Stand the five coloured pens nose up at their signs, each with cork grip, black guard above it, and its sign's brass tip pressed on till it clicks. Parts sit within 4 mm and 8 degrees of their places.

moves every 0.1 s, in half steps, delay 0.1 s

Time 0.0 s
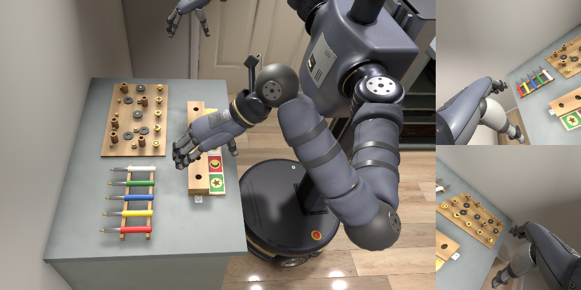C551 R488649489500600500401500487096t515488623i521606624m504606625r487607622l472604602e537612569 L505636358500600500599500513096t515512623i521394624m504394625r487393622l472396602e581633319

hold
R500494500 L500494500
R500480500e500482500 L500480500e500482500
R500466500e500466500 L500466500e502466501
R502462501e500460500 L502462501e503460499
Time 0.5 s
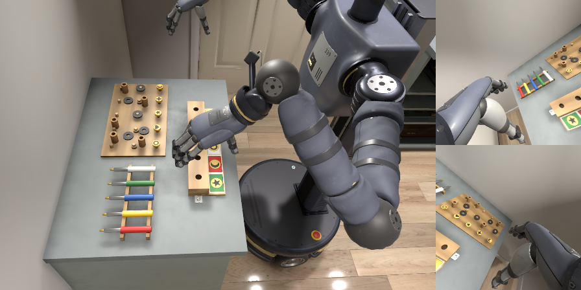C551 R488646489500600500401500487096t515488623i521606624m504606625r487607622l472604602e537610569 L505633357500600500599500513096t515512623i521394624m504394625r487393622l472396602e581632319

R502472501e500468500 L502472501e503468499
R500486500 L500486500
hold
hold
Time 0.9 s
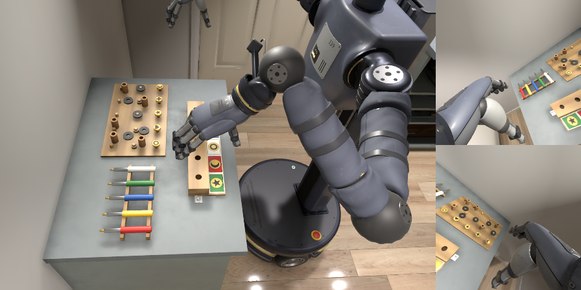C551 R488641489500600500401500487096t515488623i521606624m504606625r487607622l472604602e537604569 L505628358500600500599500513096t515512623i521394624m504394625r487393622l472396602e581625319

hold
hold
B500500501
B500500510
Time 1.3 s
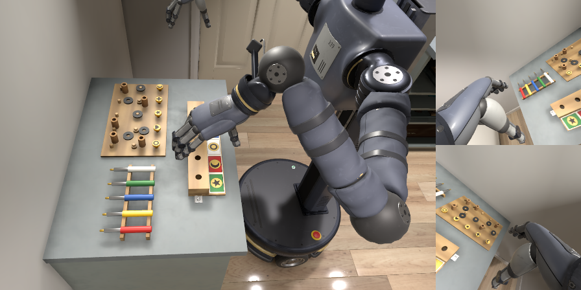C551 R488641489500600500401500487096t515488623i521606624m504606625r487607622l472604602e537604569 L505628358500600500599500513096t515512623i521394624m504394625r487393622l472396602e581625319

B500500526
L501502496 B500500541
R502500494 B500500546
L503500497 B500500537
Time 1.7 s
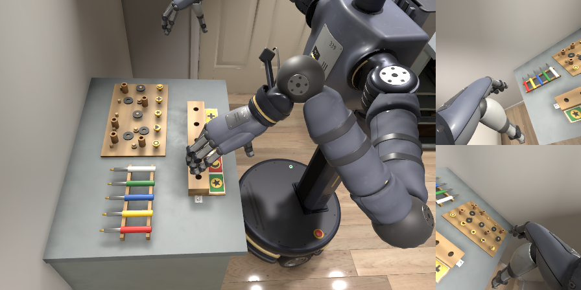C551 R485641478500600500402500478096t515488623i521606624m504606625r487607622l472604602e529604563 L514628348500600500598500522096t515512623i521394624m504394625r487393622l472396602e591625317

R500500500 B500500518
R497500507 L498498506 B507500499
B520500485
B531499478
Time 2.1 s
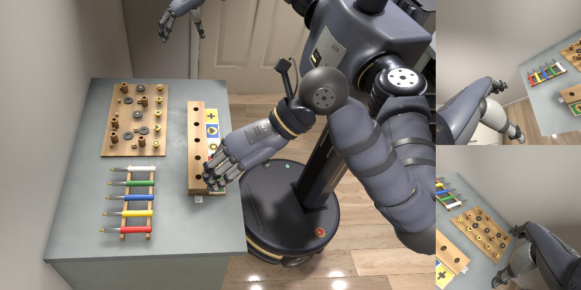C551 R484640471499600500403500474096t515488623i521606624m504606625r487607622l472604602e521604557 L518628343499600500597501526096t515512623i521394624m504394625r487393622l472396602e599625315

R489506496 B532499479
B522500487
hold
hold
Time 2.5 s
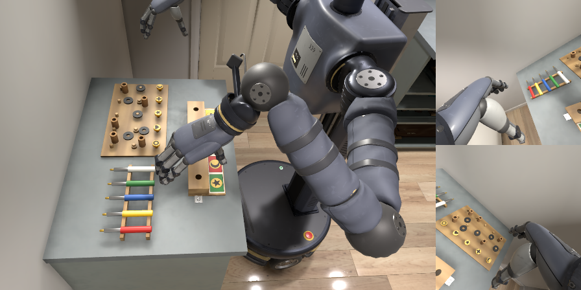C551 R470642475501600500402501479096t515488623i521606624m504606625r487607622l472604602e515604559 L497630345501600500598499521096t515512623i521394624m504394625r487393622l472396602e579625313

hold
hold
hold
hold
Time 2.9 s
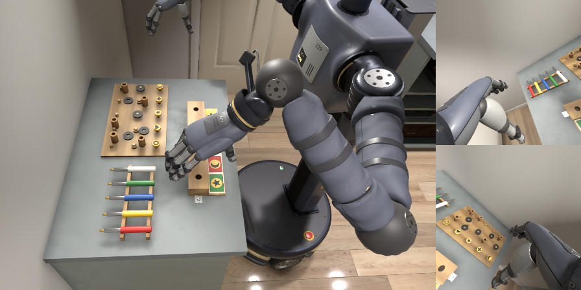C551 R474640476499600500402499479096t515488623i521606624m504606625r487607622l472604602e515604559 L502628346499600500598501521096t515512623i521394624m504394625r487393622l472396602e580625313

hold
hold
hold
hold
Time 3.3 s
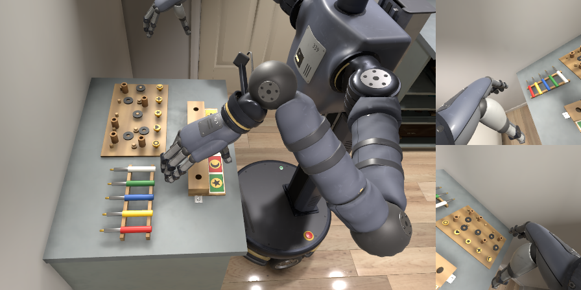C551 R473641475500600500402500479096t515488623i521606624m504606625r487607622l472604602e515604559 L501628346500600500598500521096t515512623i521394624m504394625r487393622l472396602e579625313

hold
Ri501500500r500494501l500499500
Ri502500500m501500500r500467498l502482507
Rm502500500r502439474l505451500
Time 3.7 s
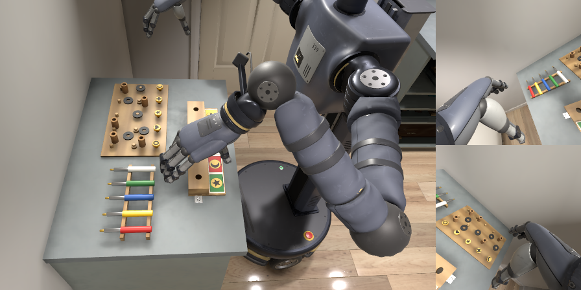C551 R473641475500600500402500479096t515488623i522605624m504606625r487602622l472603603e515604559 L500628346500600500598500521096t515512623i521394624m504394625r487393622l472396602e580625313

Ri502500500m502500500r502446453l507438474
Rr504471452l505457454
Rr502495472l503486462
Rr500499489l501500481
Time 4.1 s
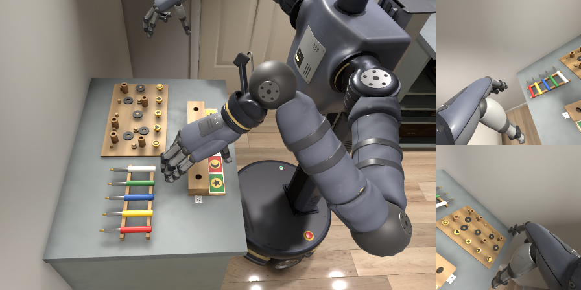C551 R473641475500600500402500479096t515488623i524605624m506606625r490540574l478538571e515604559 L501628346500600500598500521096t515512623i521394624m504394625r487393622l472396602e580625313

Rr500500495l501501493
hold
R504502501499496497500
R512506507498488495500e509518514
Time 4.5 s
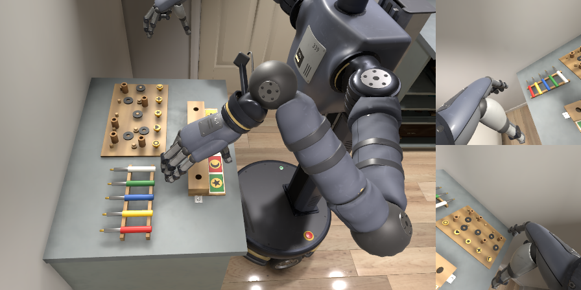C551 R473641475500600500402500479096t515488623i524605624m506606625r490540566l479539560e515604559 L501628346500600500598500521096t515512623i521394624m504394625r487393622l472396602e580625313

R521510512496480494500e515538523
R529512520496474494500e523548530
R532512528496470494500e533548536
R534510535495468496500e545546543
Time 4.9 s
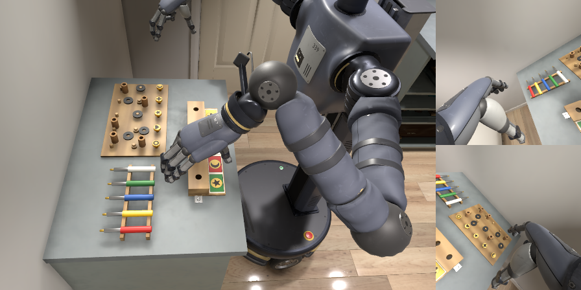C551 R478643479505600498407504463096t515488623i524605624m506606625r490540566l479539560e518611564 L501628346500600500598500521096t515512623i521394624m504394625r487393622l472396602e580625313

R534506539496468499500e552542544
R533504543497468501500e555534541
R531500542500472506500e556526537 Le497504501
R526498538503476508500e552516531 Le500500500
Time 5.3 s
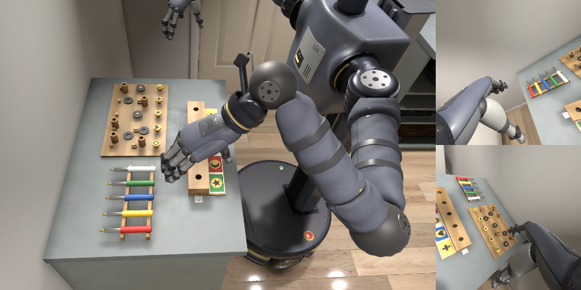C551 R486644487505600497419502441096t515488623i524605624m506606625r490540566l479539560e529620573 L501628346500600500598500521096t515512623i521394624m504394625r487393622l472396602e579626314

R522500532504480506500e543506523 Le499500502
R515498521502486505500e533502515
R508500512503492503500e518500509
hold
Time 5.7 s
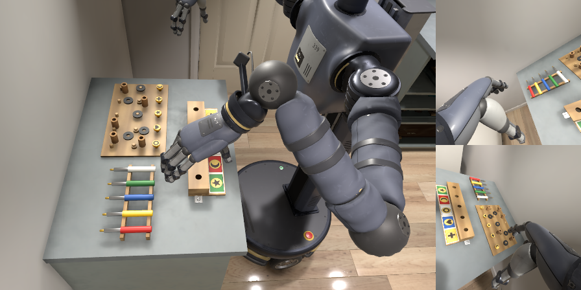C551 R490644494500600500427500431096t515488623i524605624m506606625r490540566l479539560e539622579 L501628346500600500598500521096t515512623i521394624m504394625r487393622l472396602e579626314

hold
R500500500500500500500
hold
hold
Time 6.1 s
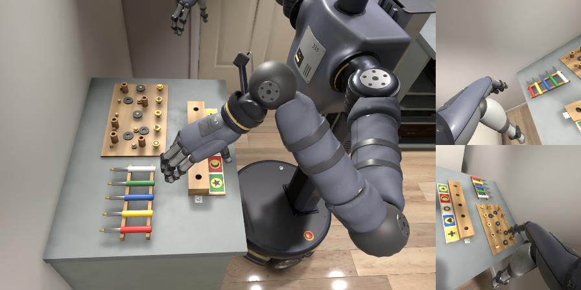C551 R490644494500600500428500431096t515488623i524605624m506606625r490540566l479539560e540622579 L501628346500600500598500521096t515512623i521394624m504394625r487393622l472396602e579626314

Lr500502500
Li501500500m501500500r500520501l501508504
Li502500500r501551487l503537506
Li502500500m502500500r502562457l507561486
R500498500 Lr502541448l506553460
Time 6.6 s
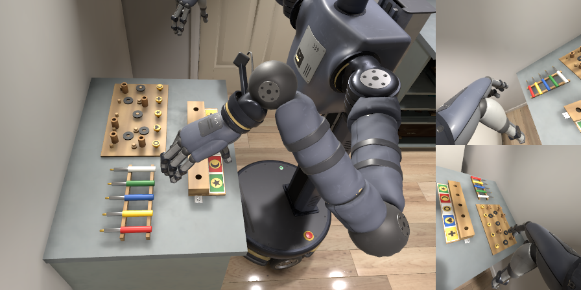C551 R490644494500600500428500431096t515488623i524605624m506606625r490540566l479539560e540622579 L501628346500600500598500521096t515512623i522395624m505394625r488419621l473409608e579626314

Lr502514463l504526456
Lr501501487l500503474
Ll500500492
R503502499500498500500t500504501i500493501m500496500 L498502499t500496501i501507501m500504500r500500496l500499495
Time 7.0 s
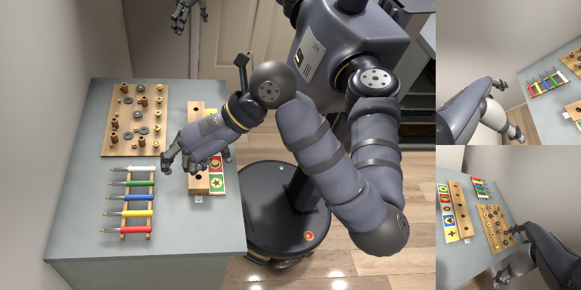C551 R490644494500600500428500431096t515488623i524605624m506606625r490540566l479539560e540622579 L501628346500600500598500521096t515512623i523394624m506394625r490460570l478462565e579626314

R516508491500492500500t500512501i500485501m500488500 L491510501501494498500t500488501i501515501m500512500
R535516481500486500500i500486500m500488500 L482520502503486499500i500514501m500512500e488500504
R557524471500476500500t500513500i500489500m500488500 L471534504504476500500t500487500i500511500m500512500
R569530465500470500500t500512500i500488500m500488500 L460546504505468498500t500488500i500511500m500512500
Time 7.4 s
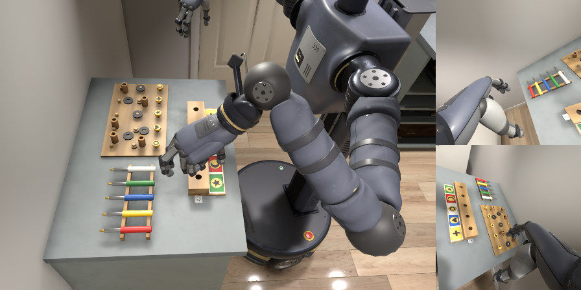C551 R494646492500600500432500427081t515498624i524591625m506596625r490540566l479539560e541622580 L498631346501600501597499526081t515502624i524408626m506404625r490460566l478461560e578627314

R561526470498474499500t500513500i500487500m500488500 L451558505506462496500t500487500i500511500m500512500
R541518477498480499500t500513500i500488500m500488500 L447562505506460496500t500487500i500511500m500512500
R521510489t500511500i500495500m500488500 L445564504506458496500t500489500i500512500m500512500
Rt500508500i500496500m500495500 L445564504506458496500t500490500i500506500m500512500
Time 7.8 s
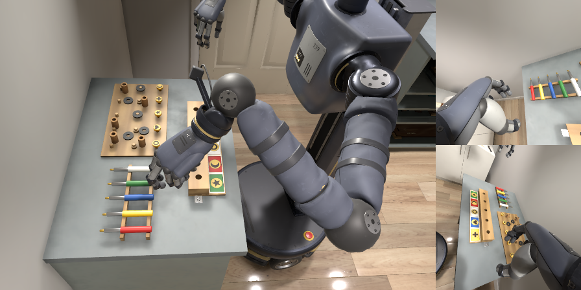C551 R506651485500600500448500415051t515513624i524577625m506581625r490540566l479539560e543622580 L488642347502600506586495551052t515487624i524421626m506419625r490460566l478461560e568631318

Rt500502500m500495500 L446562507505458498500t500492500i500506500m500505500
Rt500502500 L446562507505458498500t500498500m500504500
Rt500508499i499495500m500494499r500500499l500500499 L447564505508458497500t500498500
Rt500502500i500499500m500499500r500499500l500500499 L447562505508456497500t500494499i499504499m500505499r500500499l501500499e449518538
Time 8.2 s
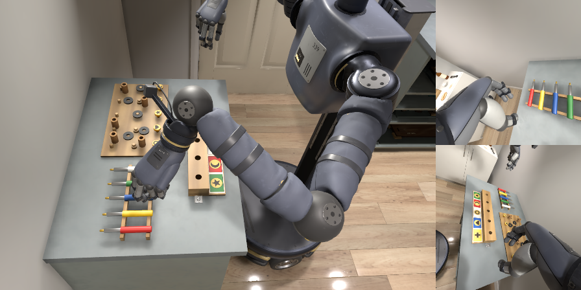C551 R507652485500600500448500414039t515520624i524573625m506573625r490540566l479539560e543622580 L476657348502599512565489576033t515477624i524430626m506429625r490460566l478461560e556637325

Rr500500501l500499500 L447562505506456496500t500498500i500500499m500501500r500499500l501500500
Rr500500501l500500501 L447560505505458498500i500499500
L448564506505458498500r500500501
L447564505505458498500
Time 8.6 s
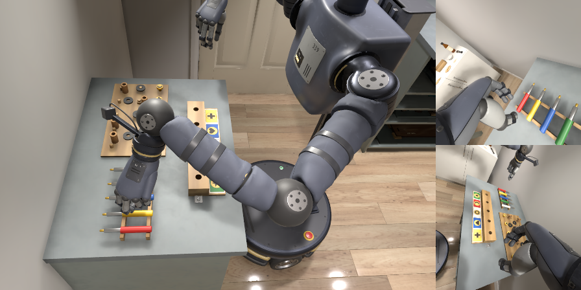C551 R507652485500600500448500414035t515522624i524572625m506572625r490540566l479539560e543622580 L464671350501598518536483592028t515475624i524432625m506431625r490460566l479461560e545642334

L447562505508460497500
L450562506506462496500
L458562507503468499500
L470558510503476499500
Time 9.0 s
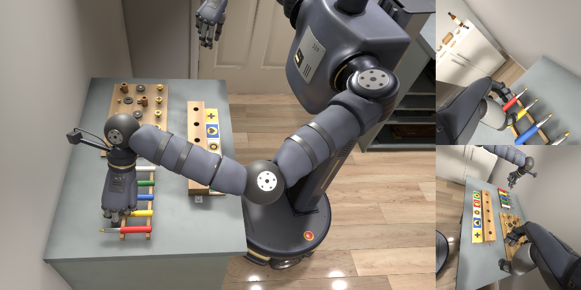C551 R507652485500600500448500414036t515522624i524572625m506572625r490540567l479539560e543622580 L452685351498597523505477597030t515475624i524431625m506431625r490460566l479461560e533644348

L482544508502486501500
L492530505502494501500
L499516502500498500500
hold
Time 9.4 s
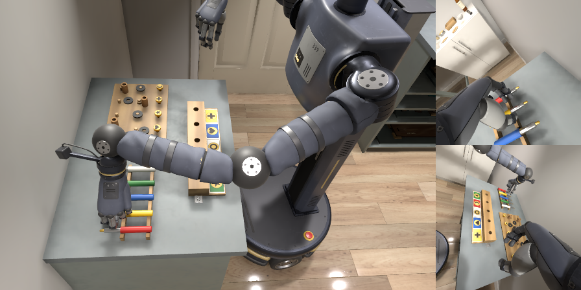C551 R507652485500600500448500414036t515522624i524572625m506572625r490540567l479539560e543622580 L447695353495597524493476597030t515475624i524431625m506431625r490460566l479461560e529646357

hold
R500500500
L500504500t500496500i500504500m500504500
L497522503t500495500i500505500m500505500
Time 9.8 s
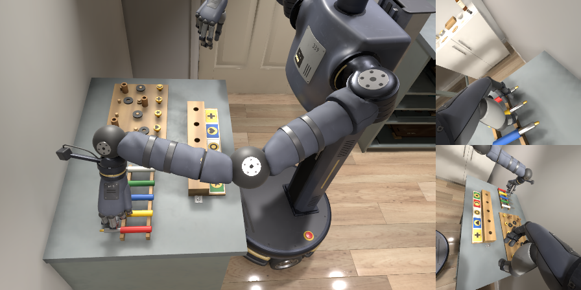C551 R507652485500600500448500414036t515522624i524572625m506572625r490540567l479539560e543622580 L447696353495597524493476597030t515475624i524431625m506431625r490460566l479461560e529646357

L496538505499498502500t500495500i500505500m500505500
L498534506t500496500i500506500m500505500
L499520504t500496500i500505500m500505500
L499508502t500496500i500506500m500505500
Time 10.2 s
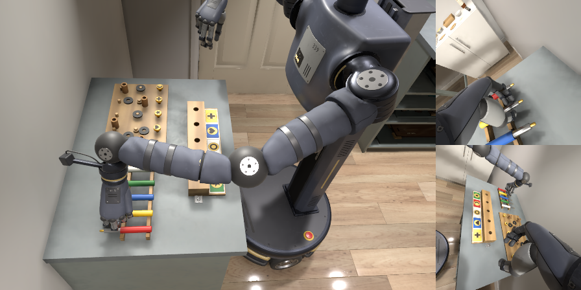C551 R507652485500600500448500414036t515522624i524572625m506572625r490540567l479539560e543622580 L447703354494597523492476597017t515469624i524438626m506438625r490460566l479461560e528649359

Lt500496500i500506500m500505500
L500500500t500496500i500506500m500505500
Lt499500500i500503500m500506500
Lt500492497i499504498m500503498r500500499l500500499
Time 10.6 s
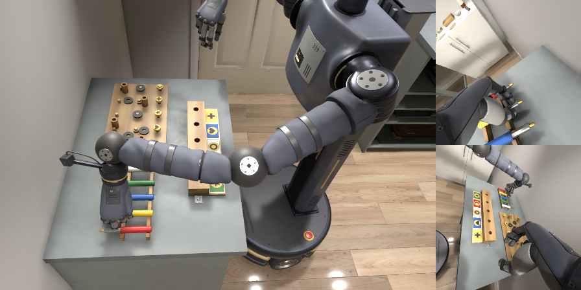C551 R507652485500600500448500414036t515522624i524572625m506572625r490540567l479539560e543622580 L447703354494597523492476597009t515467625i524443626m506443626r490460566l479461560e528649359

Lt501484494i498506497m500505496r500500497l500500497
Lt502477492i498509496m499508495
Lt502480493r500500497l501500497
Li498510496r500500497l501500498
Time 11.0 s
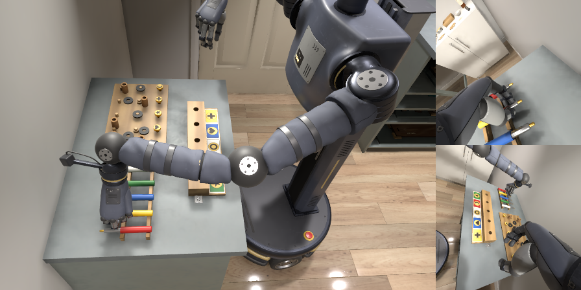C551 R507652485500600500448500414036t515522624i524572625m506572625r490540567l479539560e543622580 L447703354494597523492476597007t515465624i524444625m506443625r490460564l479461557e528649359

L500496500r500500497l500500498
L503476503502502501500r500500497l500500498
L506454511506504502500e508486475
L517448533519514505500t503481493m500509495r500500497l500499498
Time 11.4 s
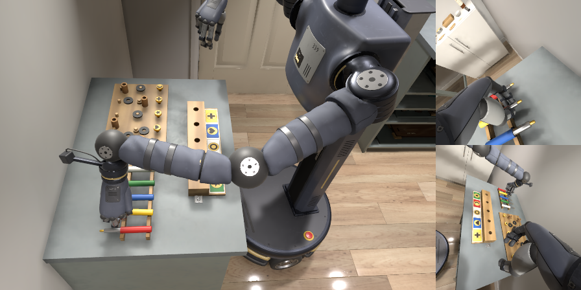C551 R507652485500600500448500414036t515522624i524572625m506572625r490540567l479539560e543622580 L447700355494597525494475597007t515465624i523444625m505443625r491460560l479460554e529649359

L530452555531526508500
L543464572541534512500
L548472585545540516500r499499499l500499498
L551476591548540519500
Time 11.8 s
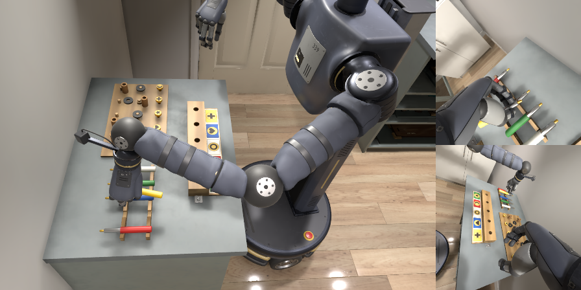C551 R507652485500600500448500414036t515522624i524572625m506572625r490540567l479539560e543622580 L454690369494587548515453587007t515465624i523444625m506443625r491460558l479459553e536652349

L549474594548540521500e554542472
L548474596546540524500r500499499l500499499
L550474597547538527500
L551476599546538531500
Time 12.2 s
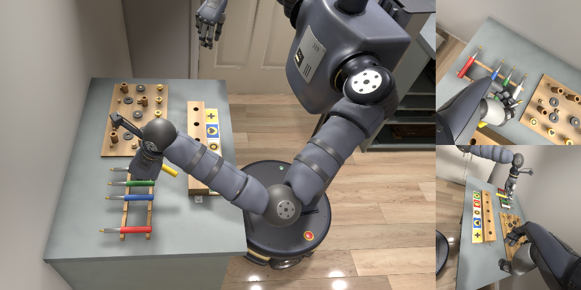C551 R507652485500600500448500414036t515522624i524572625m506572625r490540567l479539560e543622580 L465684391500565576548433557007t515465624i523444625m506443625r490459557l478458551e548661342

L551476599545536534500r500498499
L551476601544534536500
L550474603543532538500
L550474603542528540500
